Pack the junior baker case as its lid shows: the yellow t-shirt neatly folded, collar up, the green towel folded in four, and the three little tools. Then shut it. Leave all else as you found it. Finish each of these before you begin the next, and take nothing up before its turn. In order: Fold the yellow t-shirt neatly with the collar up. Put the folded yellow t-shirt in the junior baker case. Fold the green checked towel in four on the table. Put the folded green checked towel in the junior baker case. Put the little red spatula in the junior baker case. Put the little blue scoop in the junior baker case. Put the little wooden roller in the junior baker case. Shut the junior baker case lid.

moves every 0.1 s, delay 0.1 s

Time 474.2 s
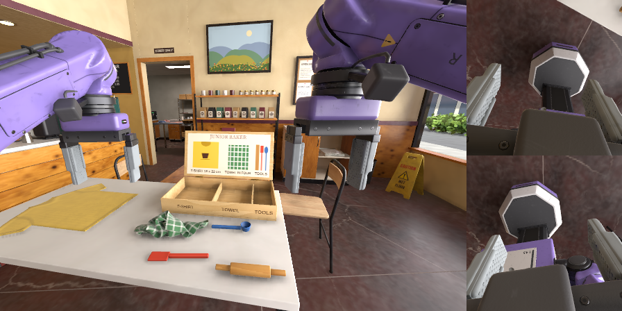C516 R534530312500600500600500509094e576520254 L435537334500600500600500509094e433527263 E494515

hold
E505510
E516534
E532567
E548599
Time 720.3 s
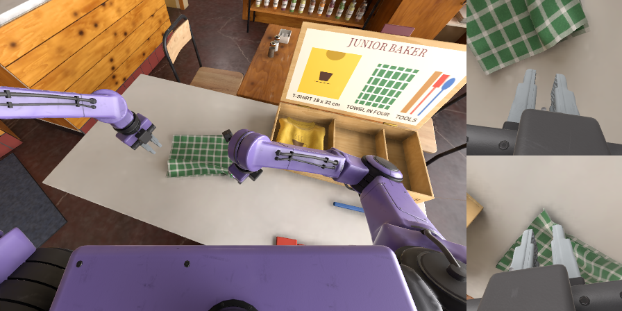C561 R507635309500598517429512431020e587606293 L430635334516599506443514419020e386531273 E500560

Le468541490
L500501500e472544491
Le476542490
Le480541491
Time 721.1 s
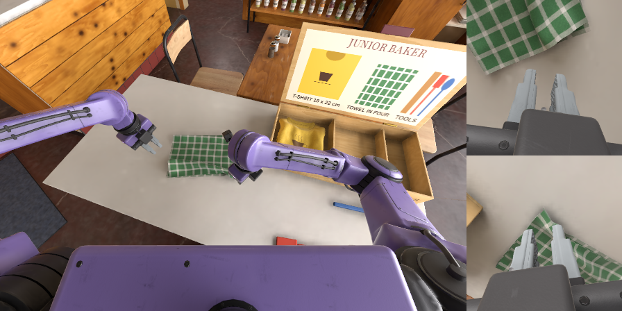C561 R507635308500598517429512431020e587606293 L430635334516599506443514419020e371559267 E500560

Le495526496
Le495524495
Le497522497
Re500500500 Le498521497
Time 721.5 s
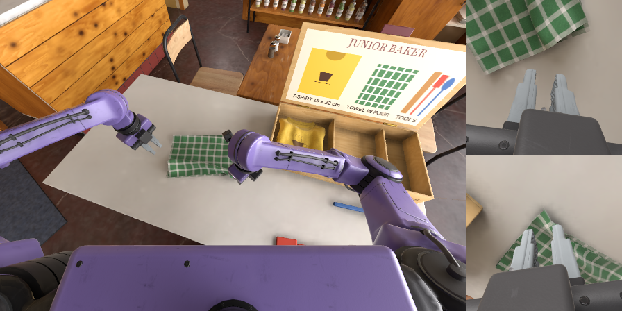C561 R507635309500598517429512431020e587606293 L430635334516599506443514419020e369567266 E500560

Re499500500 Le499521497
hold
hold
hold
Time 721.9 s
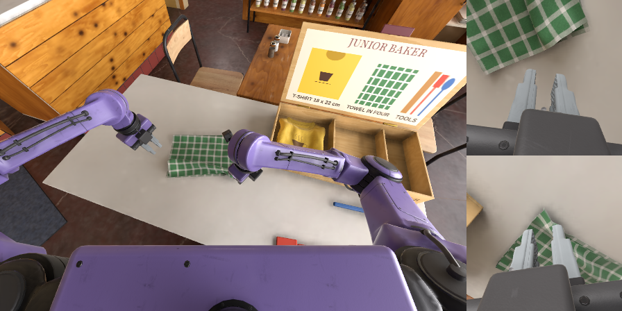C561 R507635309500598517429513431020e587606293 L430635334516599506443514419020e369573265 E500560

hold
R500500500500504501540 L500499500500498500540
R500499500499508501500 L501499500499496500500
R500498500499512501500 L501498499499493501500
R500497500498516501500 L502498499499491502500
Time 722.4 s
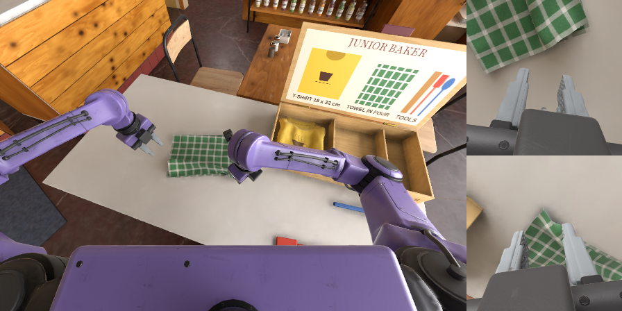C561 R507635309501599517425511435060e587604294 L430635334516599506445514417060e369572266 E500560

R500496501498519502500 L502497498499490502500
R500496500497521502500e500489506 L502497498498489502500
R500496500497521502500e500490505 L502497498498489502500
R500496500497522502500e499490505 L502498498498488502500e502502504
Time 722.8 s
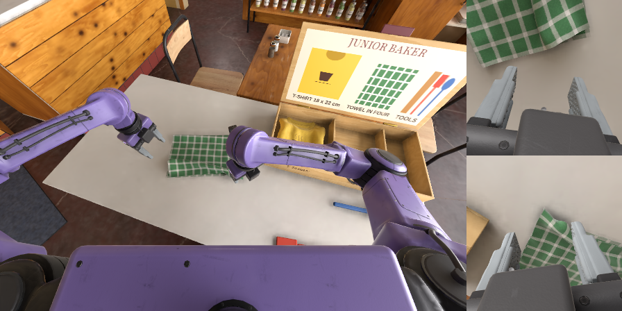C561 R507634309502599514412508454060e587600296 L430634333513599506456511411060e370572266 E500560

R500497501498522502500 L502498498498488503500
R499497501498522502500 L503498497498488502500
R499497500498521502500 L503497498498489502500
R499496500497521502500 L503497498498489502500
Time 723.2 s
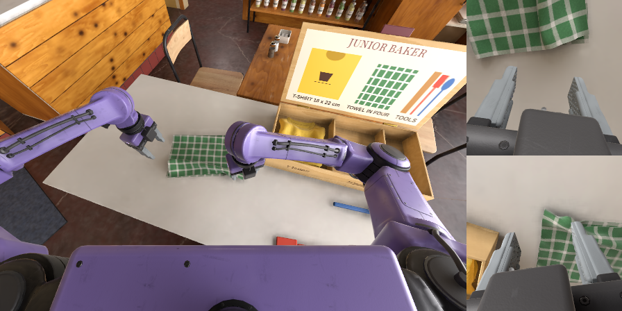C561 R507633309503599510402505480060e587596298 L431634333509599505470508405060e370572268 E500560

R500497500497522502500e500492503 L502497498498489503500
R500497501497522502500 L502498497498488503500
R499498501497522502500 L502498497498488502500
R499497500498521502500 L503498497498488502500
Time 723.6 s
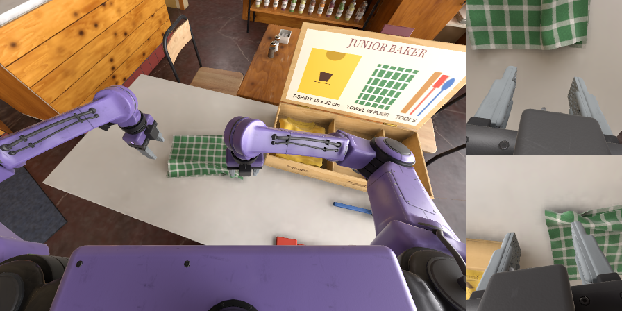C561 R507632309503600506400502507060e587593299 L432633332505600504484505401060e371571270 E500560

R499497500498521502500e501494502 L503498498498489502500
R499498500498522502500 L502498498498489502500
R499498501497522502500 L502499498498488502500
R499498501497522502500 L503499498498488502500
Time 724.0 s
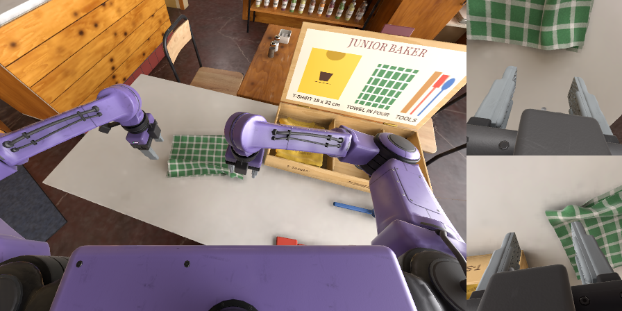C561 R506631309501600503406500533060e588590300 L433632331502600502498502400060e372570271 E500560

R499499500498521502500e501496500 L503499497498488502500
R498499500499521501500 L503498497499488501500
R498499500499522501500 L503499497499488501500
R498498501500522500500 L503499497500488500500
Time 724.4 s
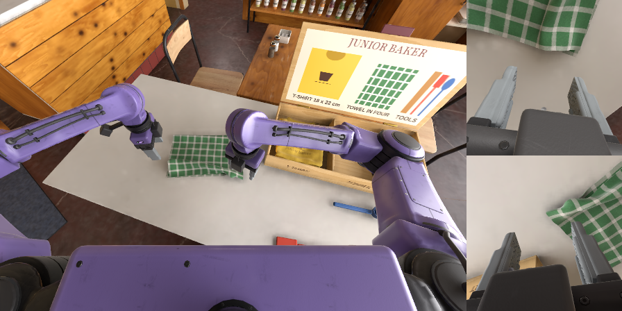C561 R506631309500600500418500557060e588588301 L434631330500600500513500401060e373570273 E500560

R498499501500522500500e500494502 L503499497500488500500
R498499501500522500500 L503498497500487500500
R497499500500522500500 L503499497500487500500
R497498501500522500500 L503499497500488500500
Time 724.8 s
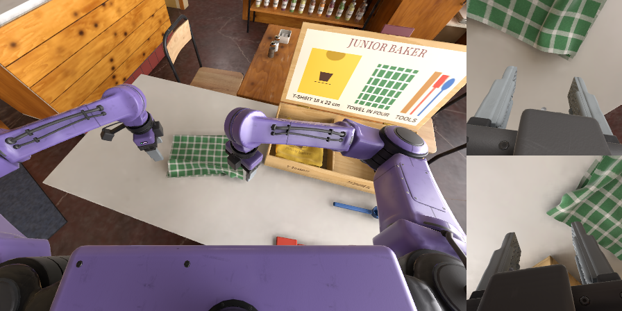C561 R505630310500600500437500578060e588585301 L435631329500600500529500404060e373569273 E500560

R497499501500522500500e497492503 L503499497500488500500
R497499501500522500500 L503499497500488500500
R497499501500522500500 L503499497500487500500
R497499501500521500500e498494502 L503499497500487500500
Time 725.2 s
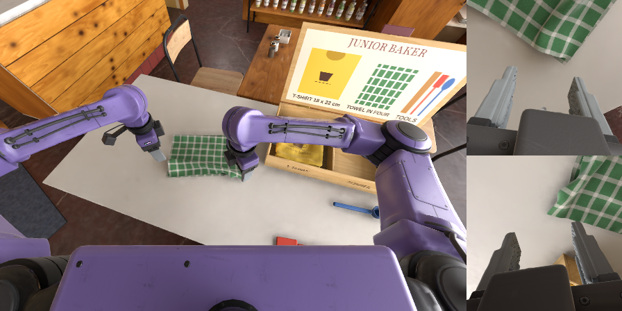C561 R504630310500600500461500592060e587582303 L436631328500600500543500410060e373568273 E500560

R497499501500521500500 L503499497500487500500e499503500
R497499501500522500500 L503499497500488500500
R497499501500522500500 L503500496500488500500
R497499501500522500500 L503499497500488500500
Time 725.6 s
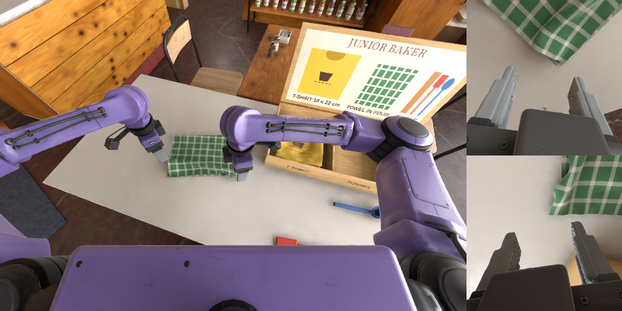C561 R503630310500600500487500599060e586579303 L437631327500600500557500418060e373569273 E500560

R496500501500522501500e496494502 L503500497500487500500
R496500501500522501500e498497501 L503499497500487500500
R497500501500522501500e498497501 L503500497500487499500
R497499501500521501500 L504499497501488499500
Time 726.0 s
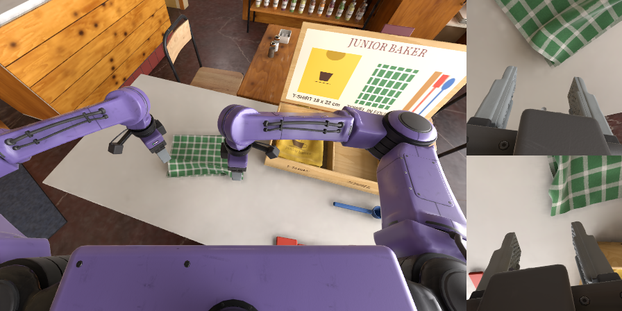C561 R501629311500600500515500599060e585577304 L438630326500600500569500428060e373568273 E500560

R497500501501521501500 L503500497501488499500
R497500501502521502500 L503500497502488499500
R497501501503522502500e501497500 L503501497503488499500
R497500502503522502500 L503501497504488499500
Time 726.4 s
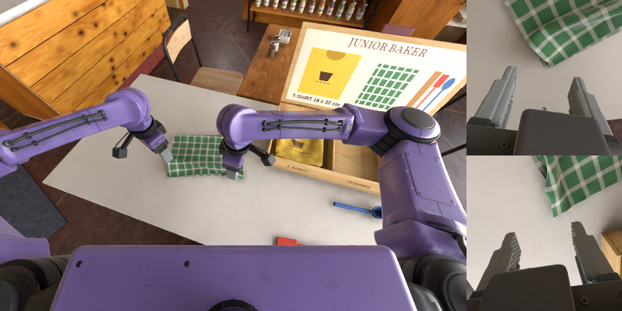C561 R500629311498600502541499591060e585574304 L439630325501600502580501439060e372568272 E500560

R496501501503522502500 L503500497503488499500
R496501501503521502500 L503500497503488499500
R497502501503521503500e500496500 L503501497503488498500
R497501502503521503500 L503501497504488498500
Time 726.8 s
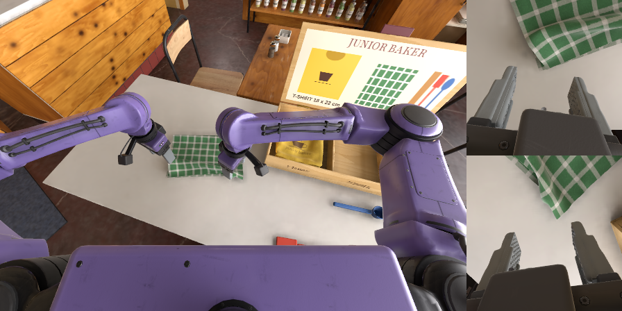C561 R499630312497600506564497577060e584573305 L440631324502600507588502452060e372568271 E500560

R497502502503522503500 L503501497504488498500
R496502501503522502500e495496502 L503501496503488499500
R496502501503521502500e495496502 L503501497503488499500
R496502501503521502500e495497502 L503502497503488499500
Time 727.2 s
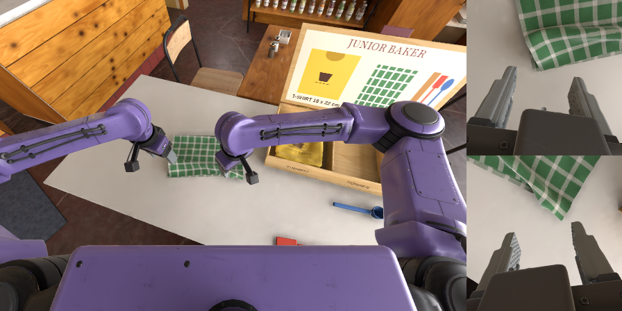C561 R498631312496599511583497556060e583571305 L441631323502599511594502466060e371568269 E500560

R497502502503521502500 L503502497503488499500
R497503501503522503500 L503502497503488499500
R496503501503522503500 L503502497503488498500
R496503501503521502500e492496503 L503502497504488498500
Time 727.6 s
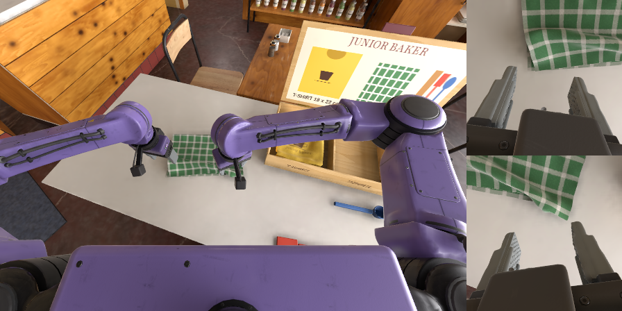C561 R496631313497599516595498532060e581567306 L442631322501599515598502481060e371568269 E500560

R496503502503520502500 L503502497503489499500e498501499
R497503502502519502500 L503502497503490499500
R498503501502516502500 L502502498502491499500
R498501501502512502500 L501500499502493499500
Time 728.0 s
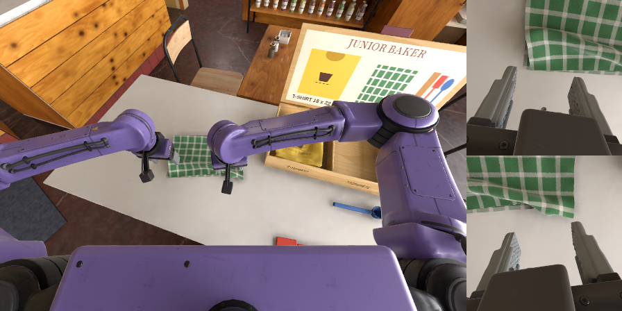C561 R495633314499598519600499507060e578568307 L443633321501598519600500495060e371569268 E500560

R499501500501507501500 L501500499
hold
R500500500
hold
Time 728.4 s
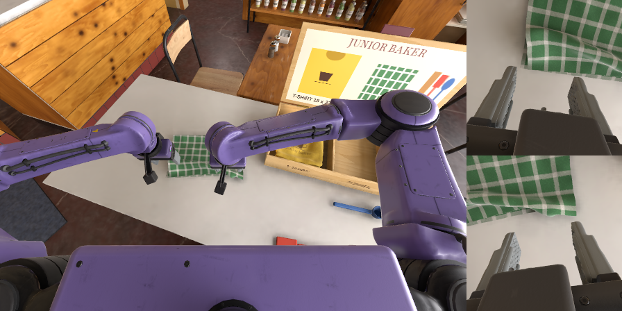C561 R495633314500598521600500498060e578567307 L444633320500598521600500499060e371569268 E500560

hold
R499500506 L501501505
R499501514498500500500 L503502511498500500500
R498504524497500500500 L505504518497500500500
R498507530496500500500e498511501 L506506524496500500500
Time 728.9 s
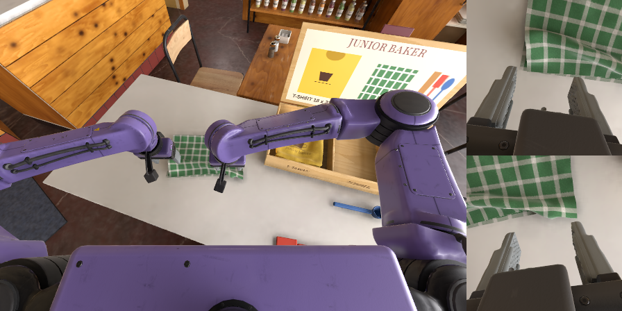C561 R494633317500598519600500499060e577567307 L444633323500598520600500499060e372569272 E500560

R498510534495500500500e496514501 L507509528495500500500
R498512536495500500500e495516501 L507512529495500500500
R498514536495500500500e492516501 L507514529495500500500
R498516535495500500500 L506516528495500500500
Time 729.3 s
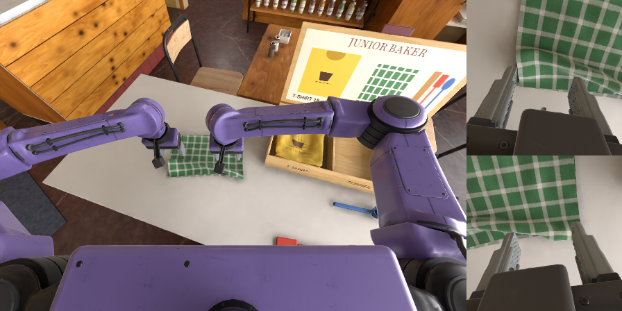C561 R494637329500599513600500499060e575572307 L447637332500599513600500499060e378569281 E500560

R498517533495500500500 L506517528495500500500
R498519533495500501500 L506519528495500500500
R498522533495500501500e483518501 L505522528495500500500e521512522
R498525532495500501500e481520500 L504525527495500500500e520515520
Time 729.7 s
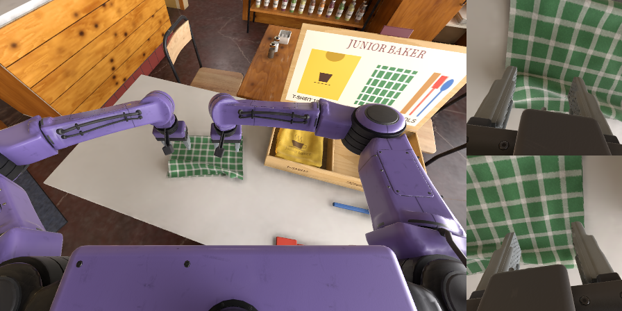C561 R493644341500600506600500499060e570578308 L449644343500600506600500500060e386572289 E500560

R499528525496500500500e482521499 L503527522496500500500
R499528517496500500500 L502527515497500500500
R499525508 L501525507498500500500
R500520503 L500520503
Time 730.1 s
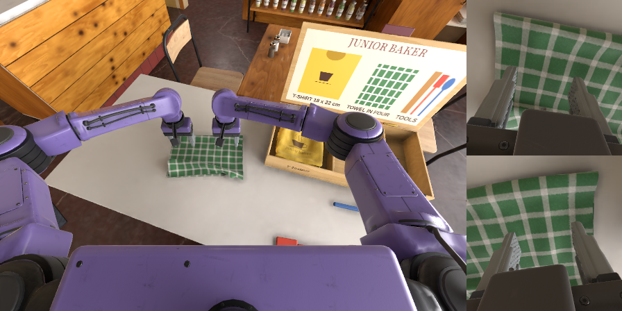C561 R493653349500600500600500499060e563584307 L450653350500600500600500500060e392576294 E500560

R500512500 L499513500
hold
R500501500
hold
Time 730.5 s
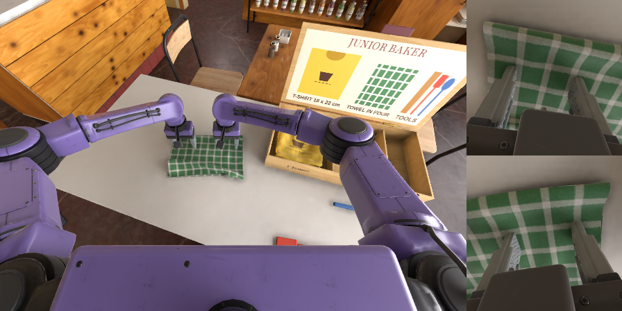C561 R492657350500600500600500499060e563585307 L450657350500600500600500500060e392577294 E500560

hold
R500501500 L500500500
L500501500
hold
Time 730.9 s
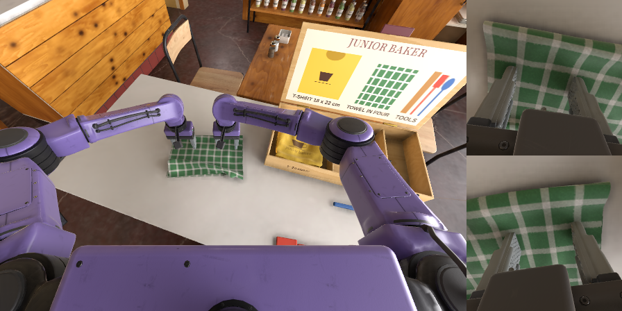C561 R492658350500600500600500498060e563585307 L450657350500600500600500500060e392577294 E500560

hold
hold
R500501500
L500501500
hold
R500501500
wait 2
L501501500
hold
L500502500
hold
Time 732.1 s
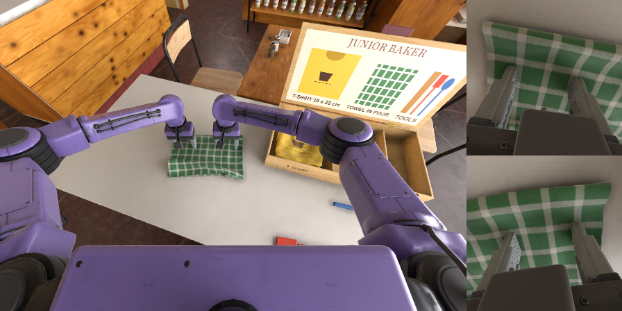C561 R492658350500600500600500498060e562585307 L450658350500600500600500500060e392578295 E500560

hold
R500501501 L500501501
R500501503 L500501503
R500501505 L500501505
R500501507 L500501506
R500501508 L500501507
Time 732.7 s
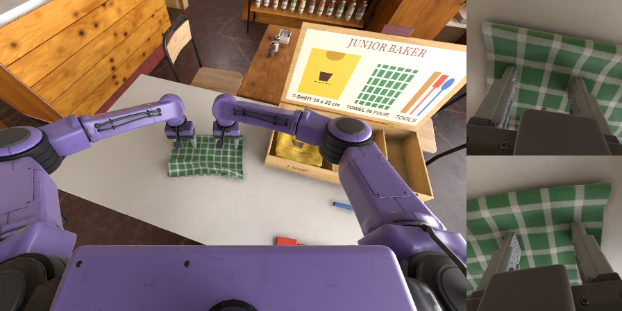C561 R492658351500600500600500498060e562586308 L450658352500600500600500500060e393578296 E500560

R500501509 L500501508
R500501509 L500501508
R500502510 L500501508
R500502510 L500501508
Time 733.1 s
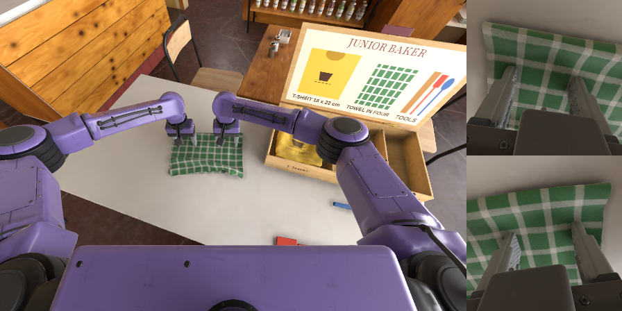C561 R492658354500600500600500498060e560585308 L450658354500600500600500500060e395578297 E500560

R500502509 L500501508e503505501
R500502507e498504498 L500501507
R500502506 L500501505
hold
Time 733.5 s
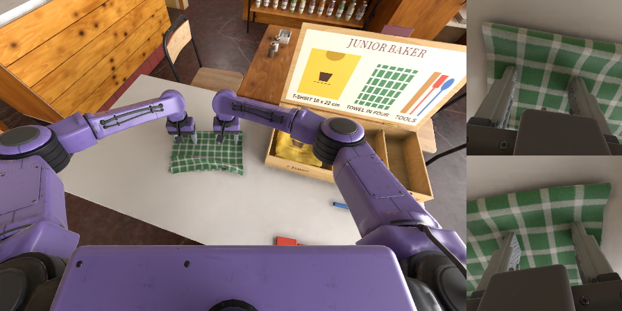C561 R492658357500600500600500499060e558586308 L450658356500600500600500500060e396579297 E500560

hold
hold
hold
R501494500500496500490 L499493500500503500490
R501486499500492500490 L499485500500507500490
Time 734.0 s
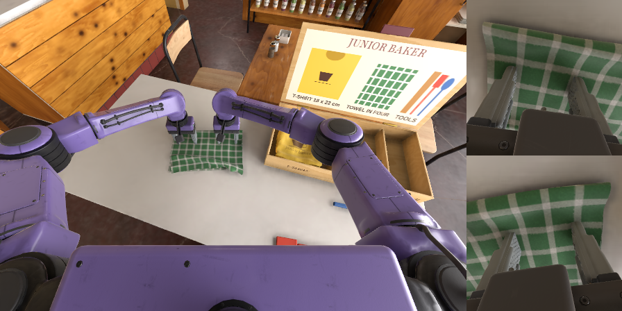C561 R492658357500600500600500499060e558586308 L450658357500600500600500499058e396579297 E500560

R502479498500488500490 L498478499500512500492
R502476495500484500500 L498476497500516500494
R504478492500481500500e512495501 L496479495500519500500
R505483491500479500500 L495483494500521500500
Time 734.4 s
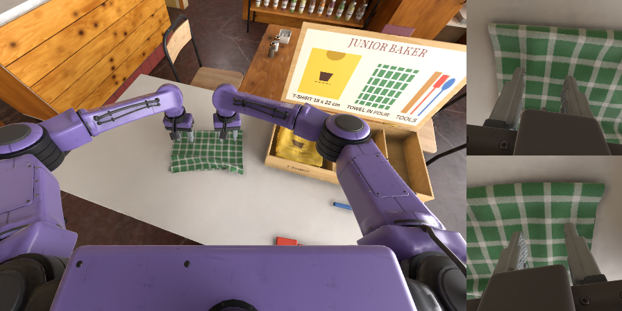C561 R493651356500600500599500515045e561582308 L449650356500600501599500484044e393575296 E500560

R506487489500479500500 L494487492500521500500
R507488488500479500500 L494488492500521500500
R507489486500479500500 L493490490499521500500e489499491
R508491485500479500500 L492491489499522500500e489503490
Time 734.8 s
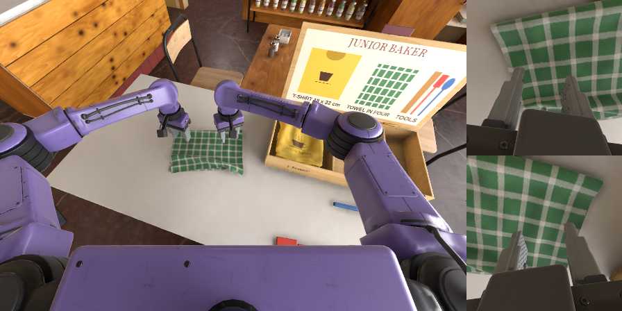C561 R495646352500600500592500540045e567581308 L447645353500600501591500459044e390574293 E500560

R508493484499478500500 L492493488500522500500
R508494483499478500500e516500497 L492494489500522500500
R508497483499478500500e514505497 L492496488500521500500
R508498484500479500500e514505497 L493497488500521500500
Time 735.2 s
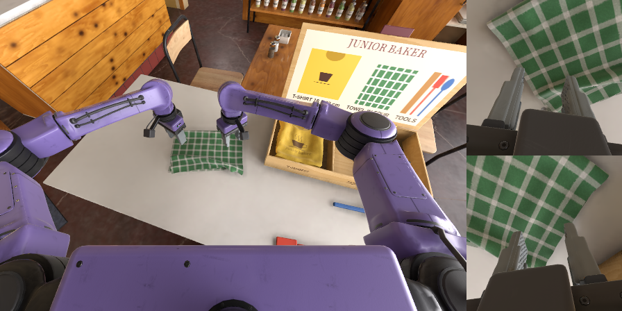C561 R498643346499600500577500563045e573582307 L444643349500600501576500435044e386575289 E500560

R507499485500479500500e512504497 L493499489500521500500
R507499485500479500500e511504497 L494500490500522500500
R506500484500479500500e510504497 L495500490500522501500
R506501485500479499500e510506496 L495501490500521501500
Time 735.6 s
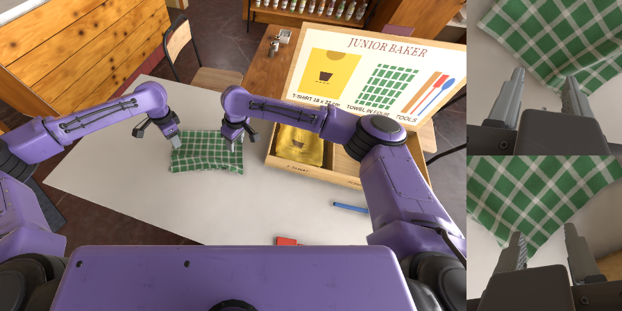C561 R501642340499600500558500582045e578583305 L442642345501600501556500417044e382575286 E500560

R506502485500478499500 L495501490499521500500
R506502485500478500500 L495502490499521500500
R505503484499478500500 L495503490500521500500
R505504484499479500500 L495504490500521500500
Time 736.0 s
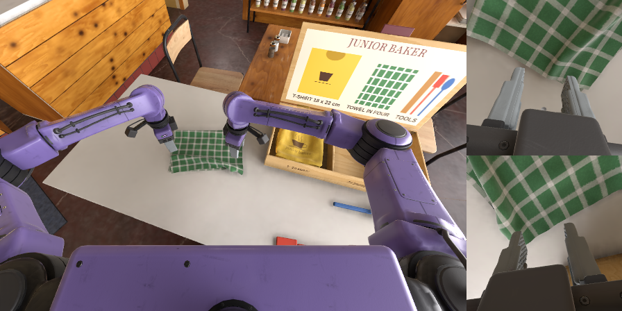C561 R503643335499600501534500594045e582585304 L440643342500600500532500405044e380576283 E500560

R505504484500480500500e507507496 L496505490500520500500
R504505486500482500500e506508496 L496505491500519500500
R503504488500485500500e506507496 L497505493500516500500
R502504491500488500500e504506497 L498503495500512500500
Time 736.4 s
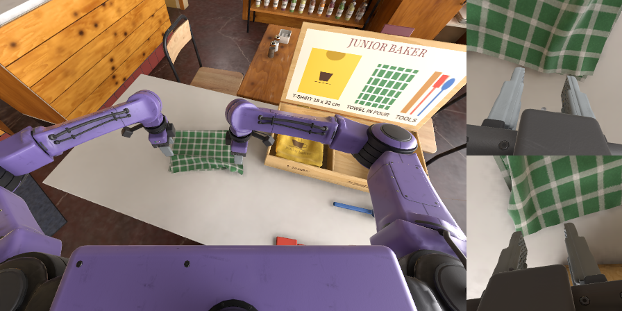C561 R504645330499600500510500600045e584587302 L438644338500600500508500400044e378576281 E500560

R502502495500493500500e503503498 L499502497500507500500
hold
hold
hold
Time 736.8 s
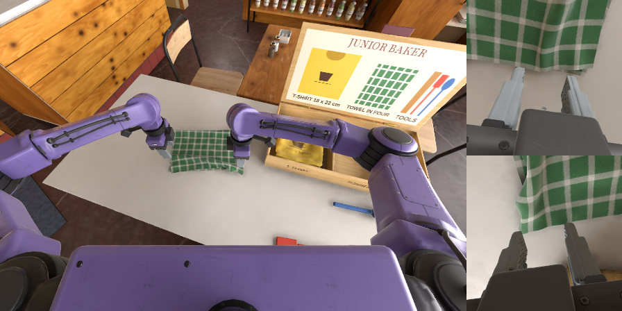C561 R505645328499600500501500600045e585588302 L438645337500600500499500400044e378577280 E500560

R498503498500500500509 L501502499
R497505496 L503504499
R495508494 L505507498
R494509494 L506509498
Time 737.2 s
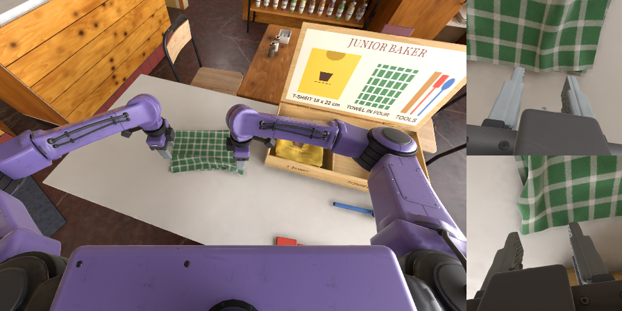C561 R504647327499600500501500600054e584589302 L439646337500600500499500400044e378577280 E500560

R492512494 L507511498
R492513494 L507512498
R492514494 L506514498
R493514494e494510499 L505514498
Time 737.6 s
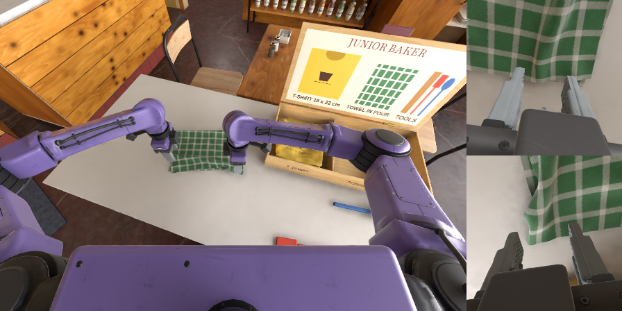C561 R501651325500600500501500600054e582591302 L441650336500600500500500400044e379579282 E500560

R494514495501500500500e494511498 L505515498
R495513496 L504514499
R496511498 L503512499e503507502
R497509499501500500500 L502509499e502506501
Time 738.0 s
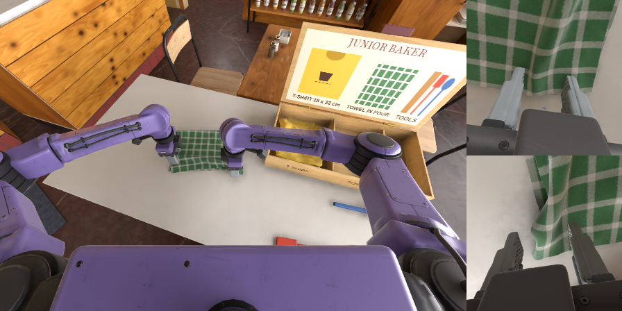C561 R499656323500600501501499600054e580594302 L443656336500600500500500400044e381581283 E500560

L502505500e501505500
R499502500 L501502500
hold
hold
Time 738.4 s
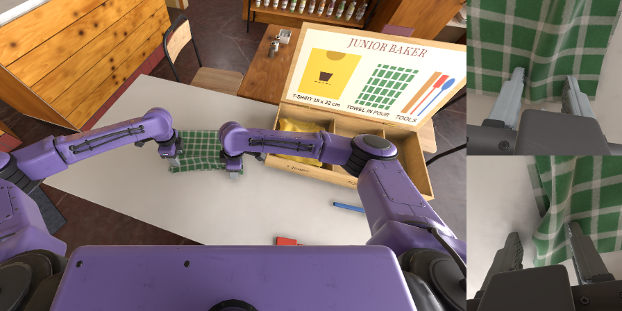C561 R499658323500600502501498600054e580595302 L443657336500600500499500400044e381582283 E500560

hold
hold
R500499500
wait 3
R500500500500500500460 L500500500500500500490
R500500499500500500460 L500500500500500500490
R500500499500500500460 L500500500500500500490
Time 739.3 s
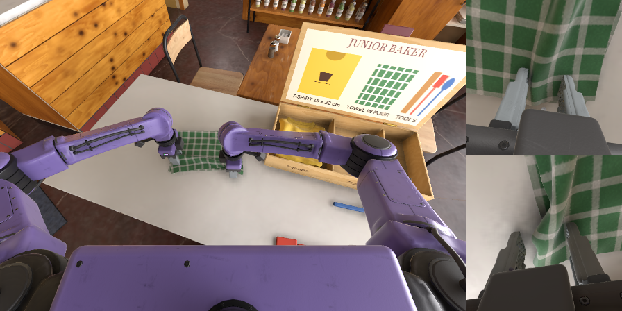C561 R498658323500600502501498600018e580595302 L443657336500600500499500400034e381582283 E500560

R500500500500500500491 L500500500500500500490
R501500500500500500495 L500500500500500500490
L500500500500500500490
L500500500500500500492
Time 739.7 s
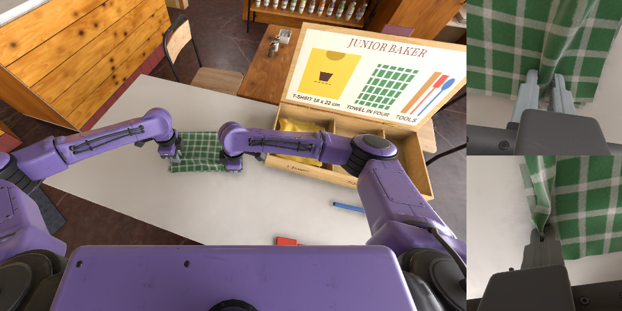C561 R499658323500600502501498600003e580594302 L443657336500600500500500400014e381582283 E500560

R500500500 L500500500500500500493
L500500500500500500495
L500500500500500500495
hold
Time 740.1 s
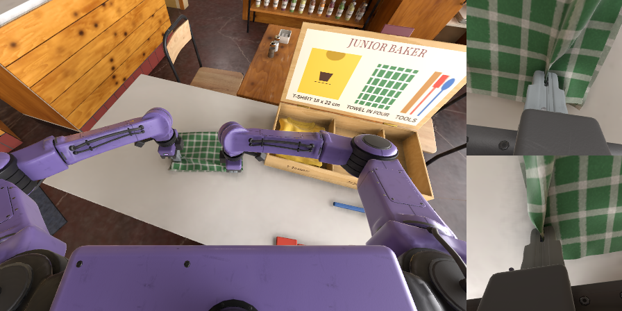C561 R499658323500600502501498600003e580594302 L443657336500600500499500400003e381582283 E500560

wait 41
R500498501501500500500 L500498500
R500495501 L500495501501500500500
R500491502502500500500 L500492502503500500500
R500488502502500500500 L500490503504500500500
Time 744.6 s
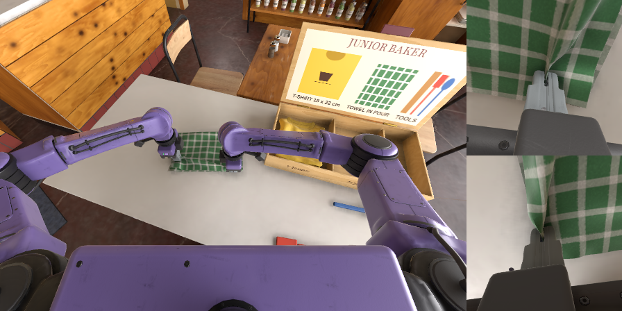C561 R499657323500600502501498600003e580593302 L443656336500600501499501400003e380581282 E500560

R500487503503500500500 L500488503504500500500
R500487503503500500500 L500488503503500500500
R500489503e501496501 L500490502503500500500
R500491502e501499500 L500492502
